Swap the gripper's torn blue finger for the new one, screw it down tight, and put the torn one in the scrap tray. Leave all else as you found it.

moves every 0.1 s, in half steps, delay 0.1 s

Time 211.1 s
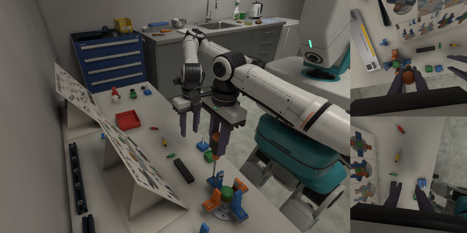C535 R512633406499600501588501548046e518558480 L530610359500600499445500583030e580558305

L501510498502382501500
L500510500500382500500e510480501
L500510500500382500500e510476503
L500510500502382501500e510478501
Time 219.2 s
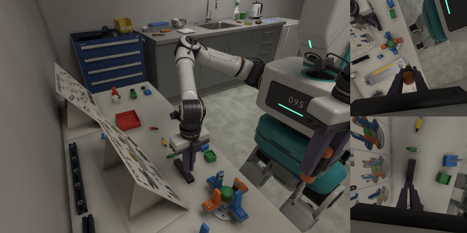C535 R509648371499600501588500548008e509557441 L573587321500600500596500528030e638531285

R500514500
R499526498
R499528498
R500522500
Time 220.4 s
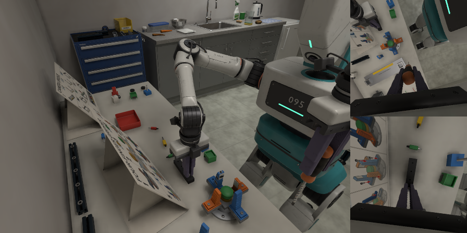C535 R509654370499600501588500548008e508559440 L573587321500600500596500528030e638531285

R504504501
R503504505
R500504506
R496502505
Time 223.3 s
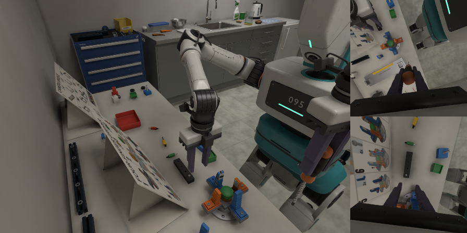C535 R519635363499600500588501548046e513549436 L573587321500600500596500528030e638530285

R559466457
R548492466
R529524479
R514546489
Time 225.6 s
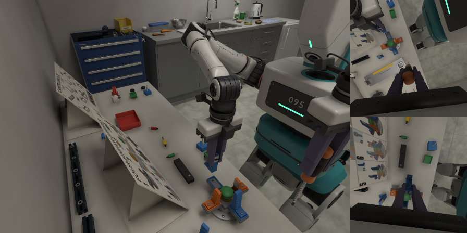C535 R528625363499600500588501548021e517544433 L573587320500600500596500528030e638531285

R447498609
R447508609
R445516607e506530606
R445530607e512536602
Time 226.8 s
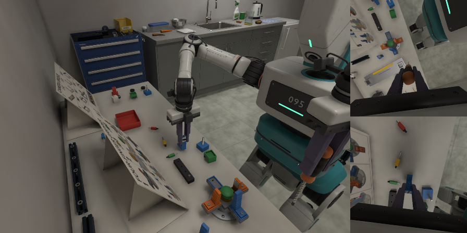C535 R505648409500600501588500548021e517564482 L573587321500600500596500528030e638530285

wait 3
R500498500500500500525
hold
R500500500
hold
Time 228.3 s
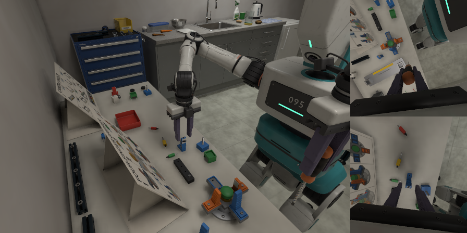C535 R506639409499600500588501548046e518561482 L573587321500600500596500528030e638530285

R510472426502458501505
R512482403502446499500
R514486389501440498503e476474391
R516490384498436499500e484480391
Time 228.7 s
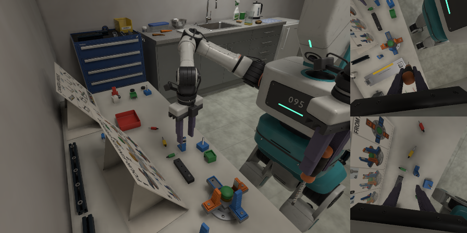C535 R508631391500600502565499576049e512553461 L573587321500600500596500528030e638530285

R516492384498436499500
R516494384498436499500
R516494384498436499500
R513494385498436499500
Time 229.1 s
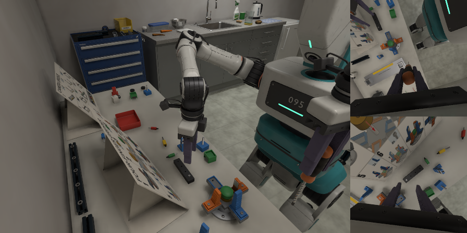C535 R511630368500600501527499596052e511553442 L573587321500600500596500528030e638530285

R513496385498436501500
R513498385498436501500
R513500385498436501500
R513502385498436501500
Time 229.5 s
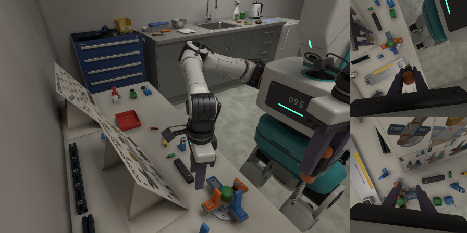C535 R515629339500600501472499596052e517559411 L573587321500600500596500528030e638530285

R510506395498442501500
R507514412498452501500
R503524440498468501500
R498532470498484501500
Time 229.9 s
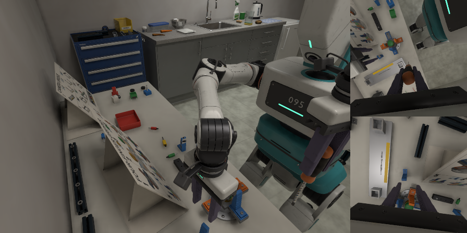C535 R518631318501600501436500577052e529566391 L573587321500600500596500528030e638530285

R495526490
R496512499
hold
R498500499
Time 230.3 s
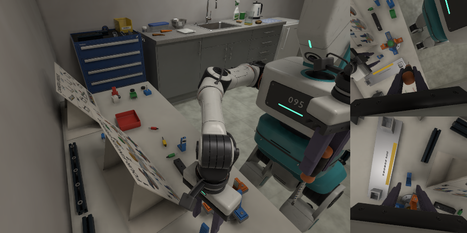C535 R518635316500600500433500574052e529568390 L573587321500600500596500528030e638531285

hold
hold
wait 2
R500516500500498500500
R500532500
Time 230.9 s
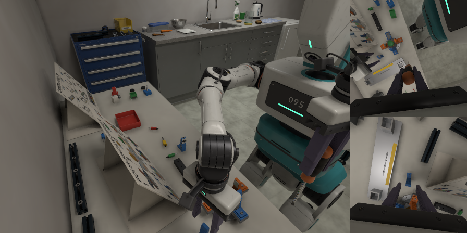C535 R518636316500600500433500574052e528569390 L573587321500600500596500528030e638531285

R500546500
R499552502
R500546500
R498534499
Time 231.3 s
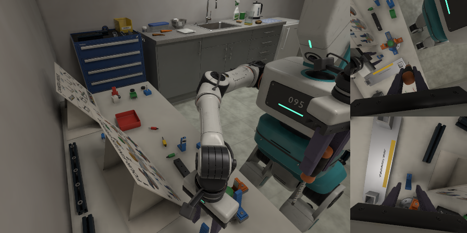C535 R518646316500600500433500574052e527574390 L573587321500600500596500528030e638531285

R500518500
R500504500500498500500
hold
R500500500500500500460
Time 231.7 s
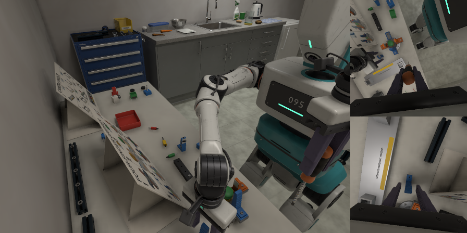C535 R517649316500600500432500574052e527575390 L573587321500600500596500528030e638531285

R500500500500500500460
R500500500500500500460
hold
R500500500500500500467
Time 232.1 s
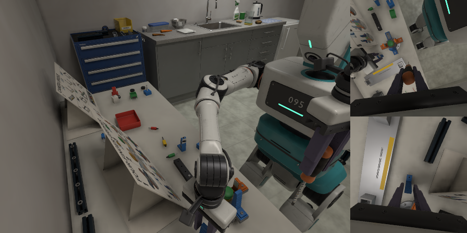C535 R517649316500600500432500574023e527575390 L573587321500600500596500528030e638531285

hold
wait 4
R500482500
R499458502
R503432505500506500500
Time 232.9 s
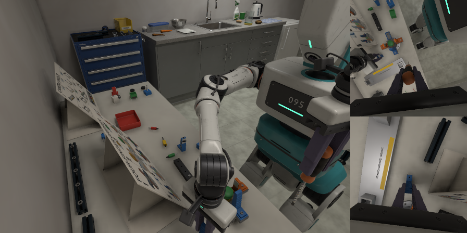C535 R517647316500600500432500573021e527573390 L573587321500600500596500528030e638531285

R505412510500516500500
R510400524500534500500
R516400538500552500500e491430539
R523418551501570498500e485434550
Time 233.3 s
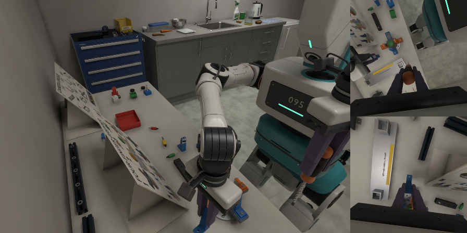C535 R519630319499600500443500582021e527564394 L573587321500600500596500528030e638531285

R524440559501584498500e483442558
R525462562501588498500
R527480562501590498500
R527496562502590499500
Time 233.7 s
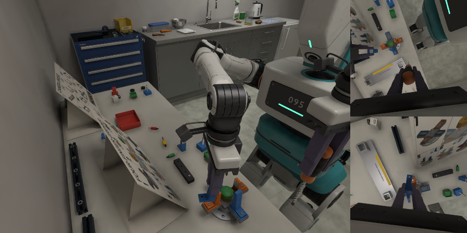C535 R524615332499600499508501600021e522548410 L573587321500600500596500528030e638531285

R527508562502590499500
R527522562501590498500
R524532561501586498500
R521544550501572498500
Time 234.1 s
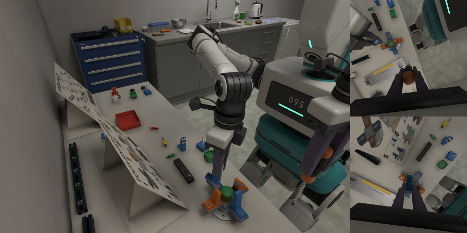C535 R530617344499600499563501578021e521543419 L573587321500600500596500528030e638531285

R516554536501554498500
R509552519501530498500
R502542507
R500524500
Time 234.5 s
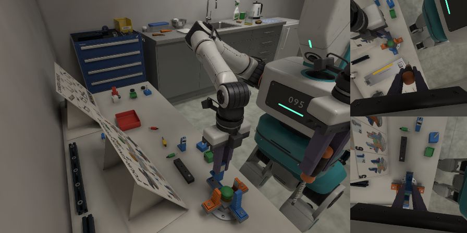C535 R533629353500600500589500545021e519543425 L573587321500600500596500528030e638531285

R501508498
hold
R500500500
hold
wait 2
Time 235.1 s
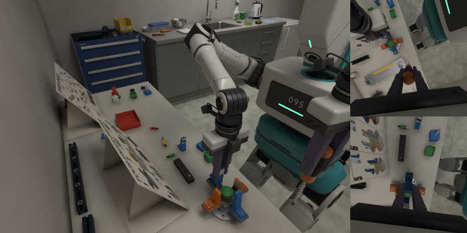C535 R533631353500600500589500545021e519543424 L573587321500600500596500528030e638530285

R500510500500498500500
R500520500
R499522502
R499518502
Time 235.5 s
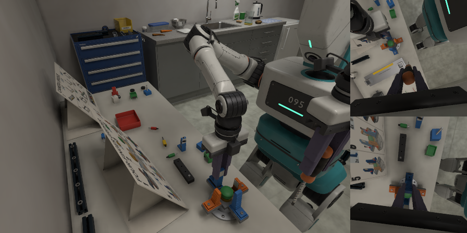C535 R533634353500600500589500546021e519544424 L573587321500600500596500528030e638530285

R500514500
R500512500
hold
R500502500
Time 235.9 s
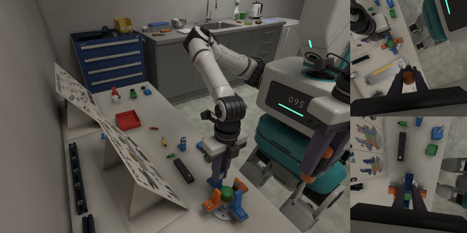C535 R533636353500600500589500546021e518546423 L573587321500600500596500528030e638530285

hold
hold
R500502500500500500523
hold
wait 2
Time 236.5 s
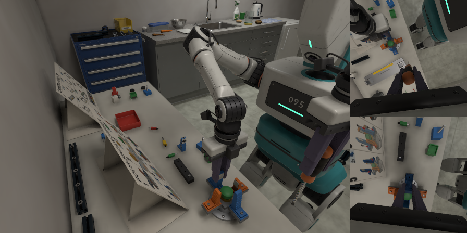C535 R533636353500600500589500546022e518546423 L573587321500600500596500528030e638530285

hold
hold
R500490500
R500470500
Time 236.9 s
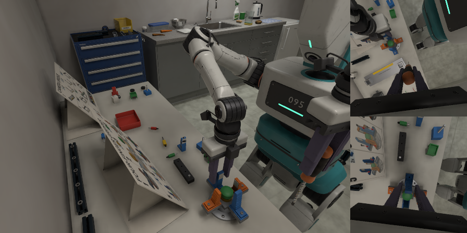C535 R533636353500600500589500546044e518546423 L573587321500600500596500528030e638531285

R500452500500500500496
R499440502
R492448506500500500491
R481470513
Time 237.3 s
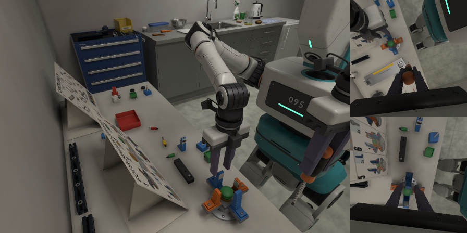C535 R533626353500600500589500546035e519542425 L573587321500600500596500528030e638530285

R466498523500498500496
R448524535
R436542546502498501495e479520542
R429554550e478524546
